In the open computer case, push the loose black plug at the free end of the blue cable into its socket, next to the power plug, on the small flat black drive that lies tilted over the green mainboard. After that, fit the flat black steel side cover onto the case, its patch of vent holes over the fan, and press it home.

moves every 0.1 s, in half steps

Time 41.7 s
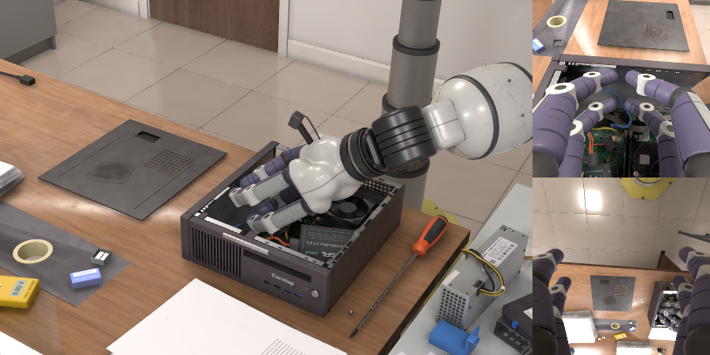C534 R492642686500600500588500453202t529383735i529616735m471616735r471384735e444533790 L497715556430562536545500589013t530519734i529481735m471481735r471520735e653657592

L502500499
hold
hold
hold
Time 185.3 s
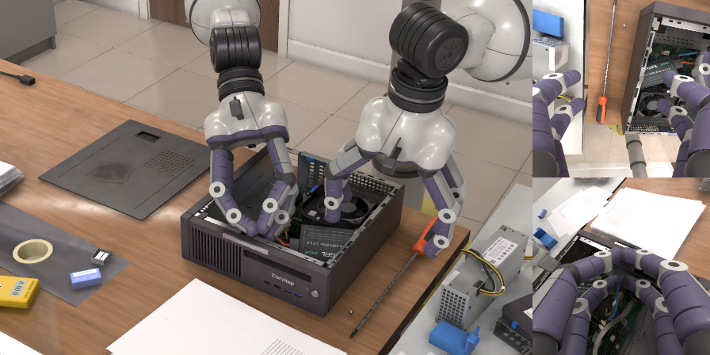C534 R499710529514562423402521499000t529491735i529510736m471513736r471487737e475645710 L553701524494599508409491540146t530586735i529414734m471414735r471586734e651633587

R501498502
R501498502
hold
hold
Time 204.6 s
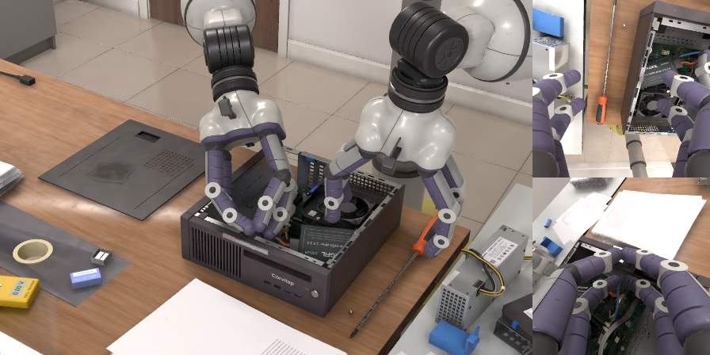C534 R498708528517561422404529502000t529491735i529510736m471513736r471487737e475646710 L553701524494599508409491540146t530586735i529414734m471414735r471586734e651633587

hold
hold
hold
hold
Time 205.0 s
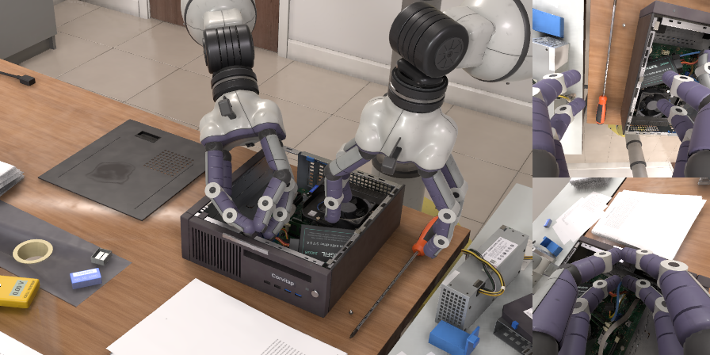C534 R498708528517561422404529502000t529491735i529510736m471513736r471487737e475646710 L553701524494599508409491540146t530586735i529414734m471414735r471586734e651633587

hold
hold
hold
hold
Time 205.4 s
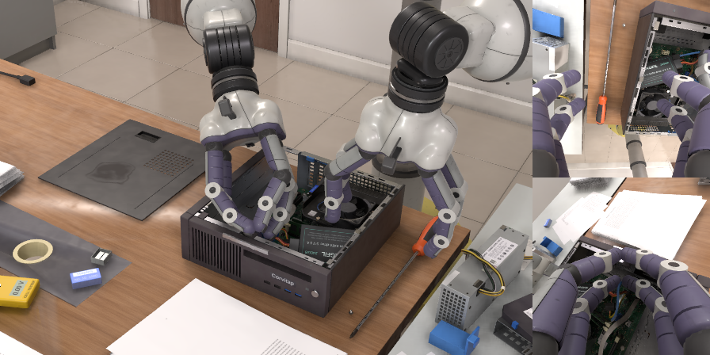C534 R498708528517561422404529502000t529491735i529510736m471513736r471487737e475646710 L553701524494599508409491540146t530586735i529414734m471414735r471586734e651633587

hold
hold
hold
hold
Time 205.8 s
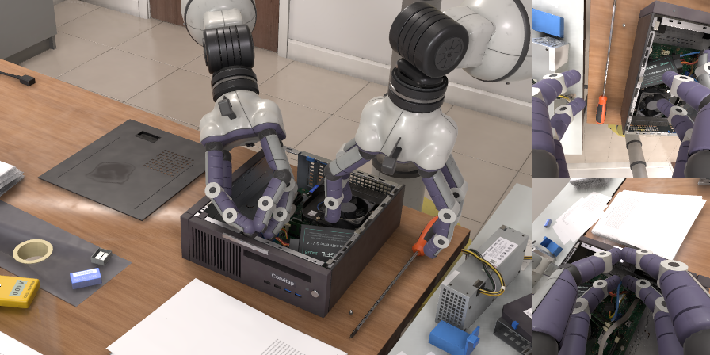C534 R498708528517561422404529502000t529491735i529510736m471513736r471487737e475646710 L553701524494599508409491540146t530586735i529414734m471414735r471586734e651633587

hold
hold
hold
hold
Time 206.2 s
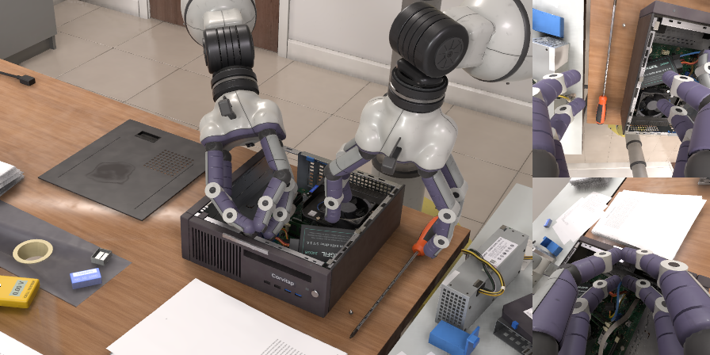C534 R498708528517561422404529502000t529491735i529510736m471513736r471487737e475646710 L553701524494599508409491540146t530586735i529414734m471414735r471586734e651633587

hold
hold
hold
hold
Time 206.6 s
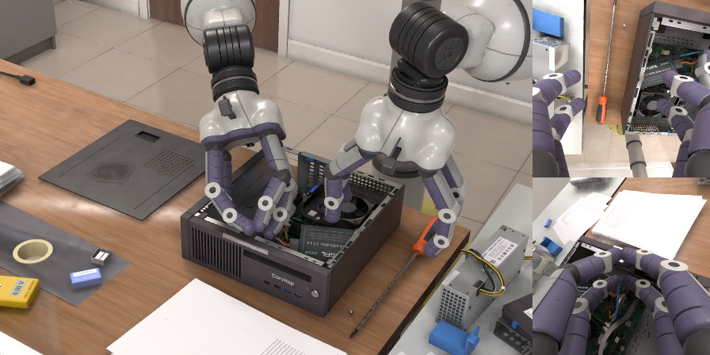C534 R498708528517561422404529502000t529491735i529510736m471513736r471487737e475646710 L553701524494599508409491540146t530586735i529414734m471414735r471586734e651633587

hold
hold
hold
hold
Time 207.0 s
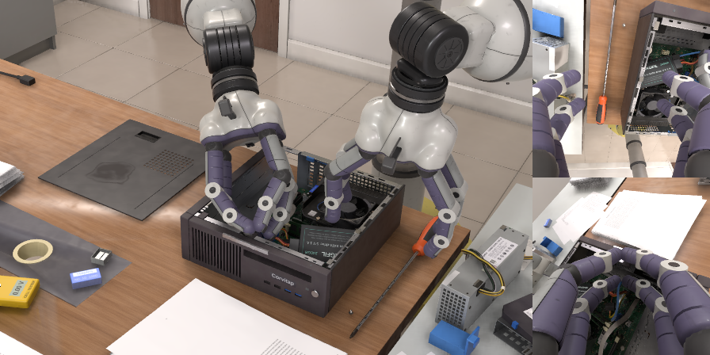C534 R498708528517561422404529502000t529491735i529510736m471513736r471487737e475646710 L553701524494599508409491540146t530586735i529414734m471414735r471586734e651633587

hold
hold
hold
hold
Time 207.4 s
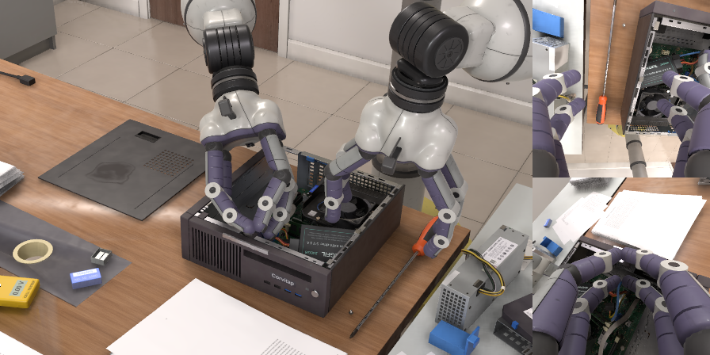C534 R498708528517561422404529502000t529491735i529510736m471513736r471487737e475646710 L553701524494599508409491540146t530586735i529414734m471414735r471586734e651633587

hold
hold
hold
hold
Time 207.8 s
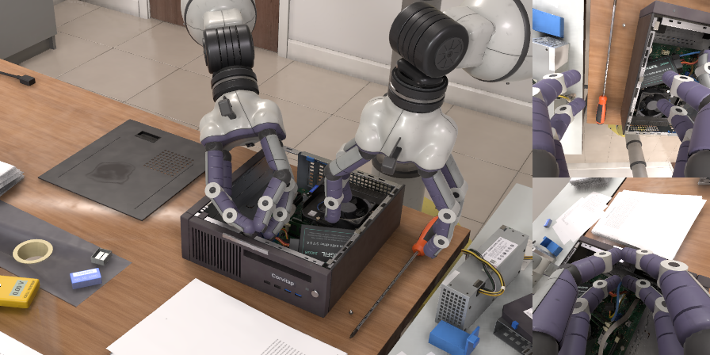C534 R498708528517561422404529502000t529491735i529510736m471513736r471487737e475646710 L553701524494599508409491540146t530586735i529414734m471414735r471586734e651633587

hold
hold
hold
hold
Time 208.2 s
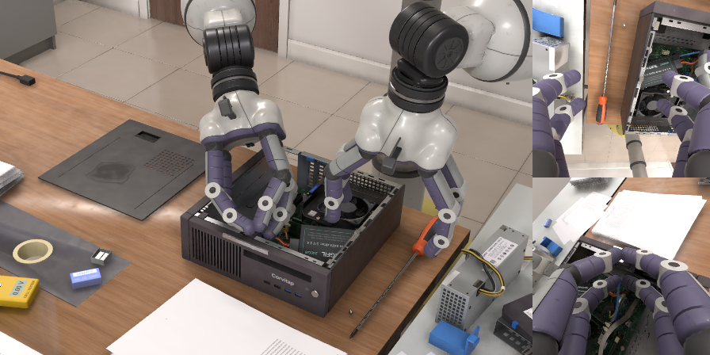C534 R498708528517561422404529502000t529491735i529510736m471513736r471487737e475646710 L553701524494599508409491540146t530586735i529414734m471414735r471586734e651633587

hold
hold
hold
hold
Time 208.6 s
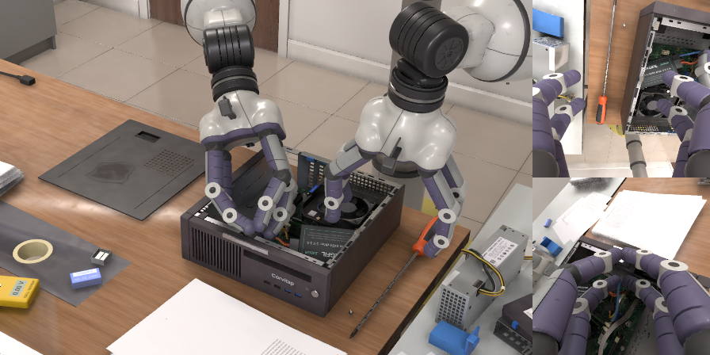C534 R498708528517561422404529502000t529491735i529510736m471513736r471487737e475646710 L553701524494599508409491540146t530586735i529414734m471414735r471586734e651633587

hold
hold
hold
hold
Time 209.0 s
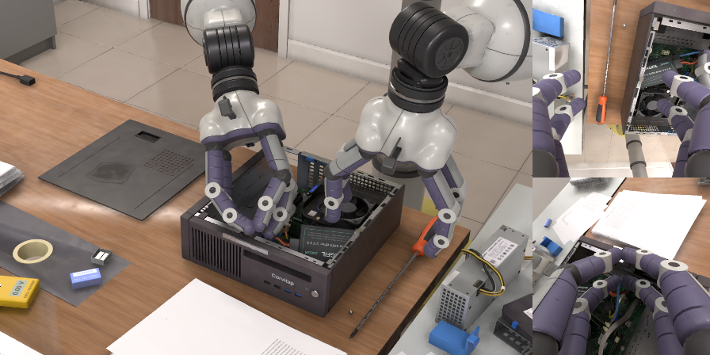C534 R498708528517561422404529502000t529491735i529510736m471513736r471487737e475646710 L553701524494599508409491540146t530586735i529414734m471414735r471586734e651633587

hold
hold
hold
R502498499
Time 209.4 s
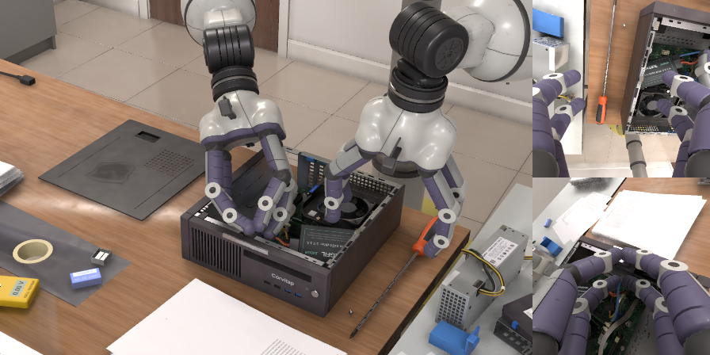C534 R498708528517561422404529502000t529491735i529510736m471513736r471487737e475646710 L553701524494599508409491540146t530586735i529414734m471414735r471586734e651633587

R500496497
R500496497
hold
hold
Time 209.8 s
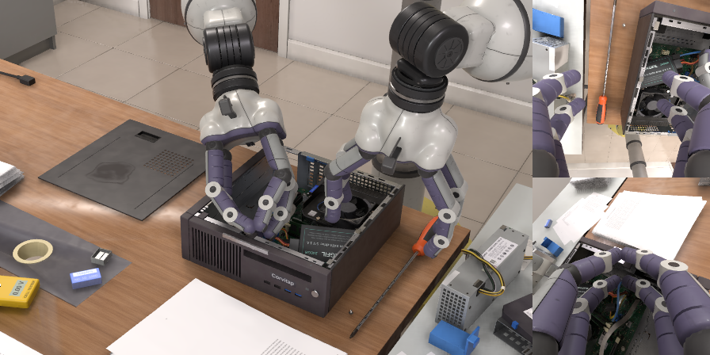C534 R499708528517561423404529502000t529491735i529510736m471513736r471487737e476646710 L553701524494599508409491540146t530586735i529414734m471414735r471586734e651633587

hold
hold
hold
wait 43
R503500497
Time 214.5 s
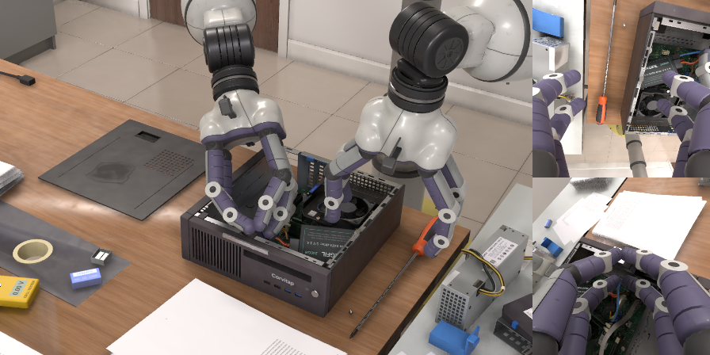C534 R499708528517561422404529502000t529491735i529510736m471513736r471487737e476646710 L553701524494599508409491540146t530586735i529414734m471414735r471586734e651633587

R506500498
R510502499
R507504502
R504504502
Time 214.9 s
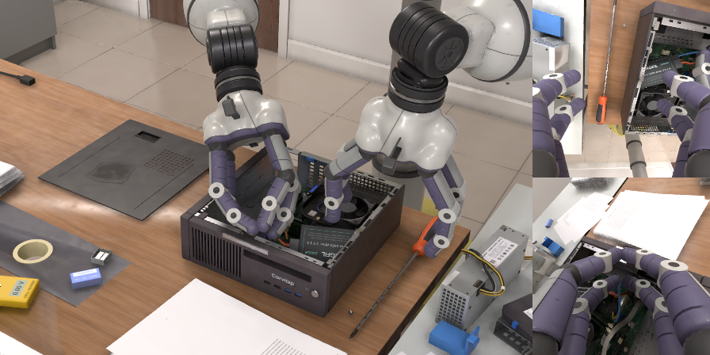C534 R500708528517561422404529502000t529491735i529510736m471513736r471487737e476646710 L553701524494599508409491540146t530586735i529414734m471414735r471586734e651633587

hold
hold
hold
hold
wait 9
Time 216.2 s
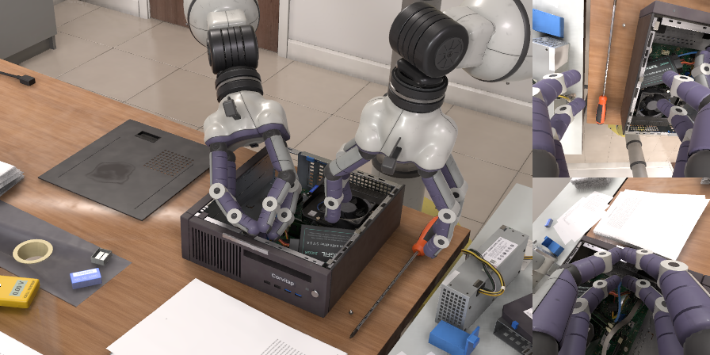C534 R500708528517561422404529502000t529491735i529510736m471513736r471487737e476646710 L553701524494599508409491540146t530586735i529414734m471414735r471586734e651633587

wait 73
R497500497
R496500495
R496500495
R496500495r500529487
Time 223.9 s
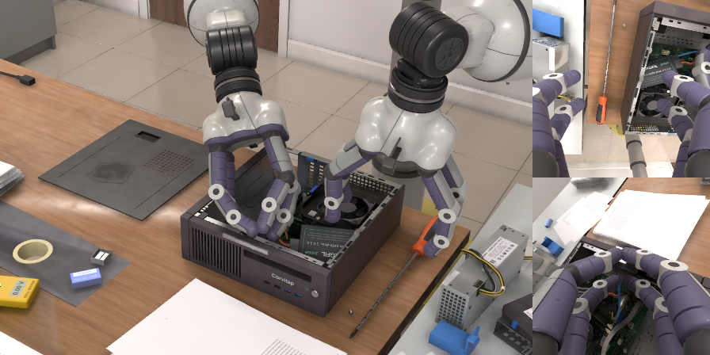C534 R500709527517561423404529502000t529491735i529510736m471513736r471487737e477646709 L553701524494599508409491540146t530586735i529414734m471414735r471586734e651633587

Rt500511494i500482491m500480491r500520490
Rt500499497i500498496m500495495r500505495
Rt500491499i500508498m500505498r500495497
Rt500491500i500510500m500507499r500493499
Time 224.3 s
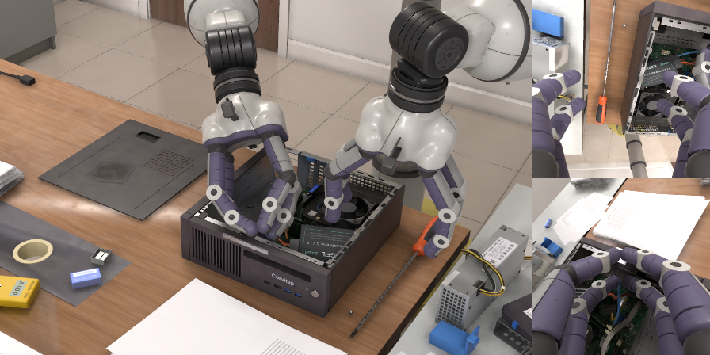C534 R500709527517561423404529502000t529487734i529512734m471514734r471486734e478646709 L553701524494599508409491540146t530586735i529414734m471414735r471586734e651633587

Ri500508501m500508500r500493500
Rm500504500
Rm500501500r500499500
hold
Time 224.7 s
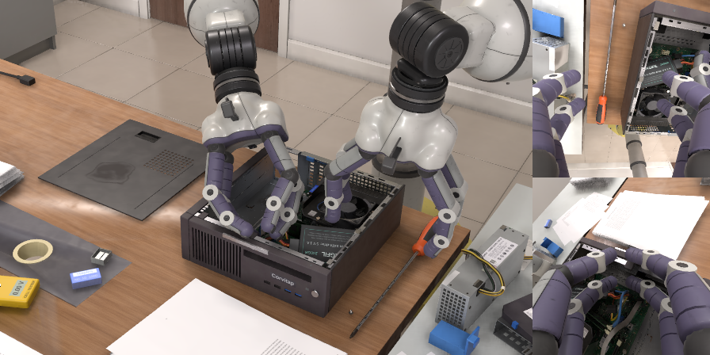C534 R500708527517561422404529502013t529481735i529520735m471520734r471480734e478646709 L553701524494599508409491540146t530586735i529414734m471414735r471586734e651633587

Rr500501500
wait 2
R500478503 Lt500510500i500489500m500490500r500510500
R498458507t500494500i500506500m500506500r500494500 Lt500524500i500478500m500478500r500522500
R492456515506504501500t500482500i500518500m500518500r500482500e474458503 Lt500523501i500473500m500474500r500527500
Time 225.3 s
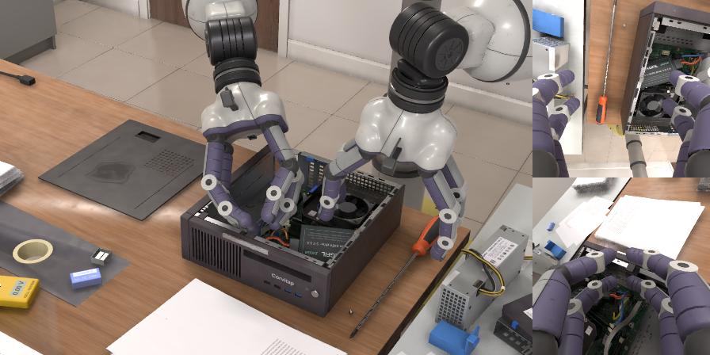C534 R499703528516561422404529503021t529477735i529523735m471523734r471477734e475644710 L553701524494599508409491540181t530604735i529398735m471398735r471602735e651633587

R488466523512508498500t500473500i500527500m500527500r500473500e477458501 Lm500481500
R482472528516510497500e480462504 Lt500508500
R477480535520512496500e486462502 Lt500506499m500498500
R474484540526514497500e494454499 Lt500504499
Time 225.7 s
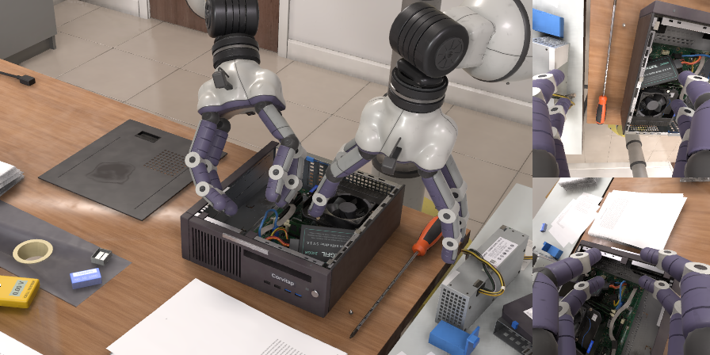C534 R494698535511569429406530515069t529452735i529547735m471548734r471453734e470635711 L553701524494599508409491540202t530617735i529385734m471384735r471615734e651633587

R470490546529516497500m500501500 L496500501t500499499
R466494549530518496500 L477504506503494495500
R464498551532520494500 L455508514507490489500
R463502549533520496500 L446514516505490488500
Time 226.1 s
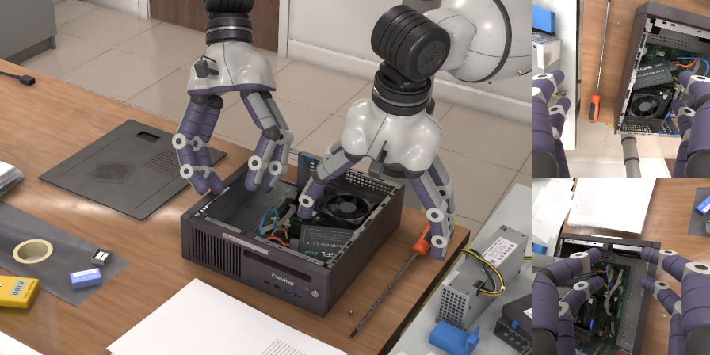C534 R488697544505581441410529531070t529452735i529548735m471548734r471452734e469627711 L548702525496599512407492536202t530615734i529385734m471384735r471615734e643632589

R466508544530518498500 L453518516503490487500
R471514537526514499500 L463522512502492490500
R474522532522512498500 L466524510501494492500
R477528522517510499500 L474528506499496493500
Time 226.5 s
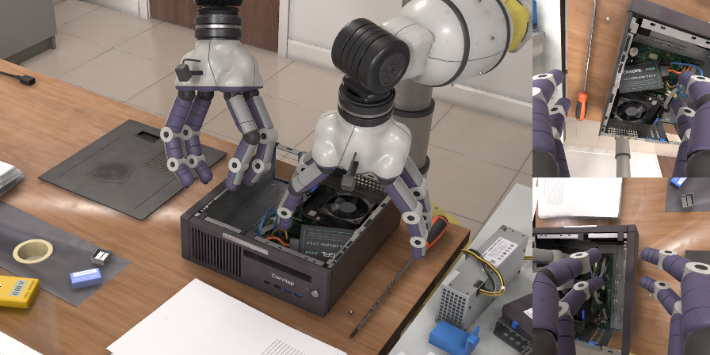C534 R480701554501590457415523547070t529452735i529548735m471548734r471452734e473624708 L539707529503599516405499530202t530615734i529385734m471384735r471615734e625630595

R483532514513508500500 L478530505497496497500
R490538506508506501500 L484534503499498498500
R492542499e522510489 L490536501
R496542493 L494534499
